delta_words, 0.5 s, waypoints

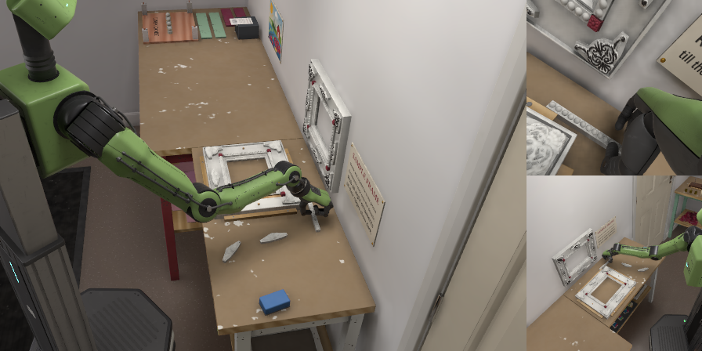R 207 1151 1181, 1 100 -1, 99 -1 13, 12, tips 18 28 106, 18 66 107, 6 44 74, -10 40 66. Base. Camera 1171, 2 64 77, 100 -3 0

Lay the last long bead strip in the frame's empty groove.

R down 18 away 1 tipleft 1 close 1t500501500i500499500m500499500r500499499 B500500500
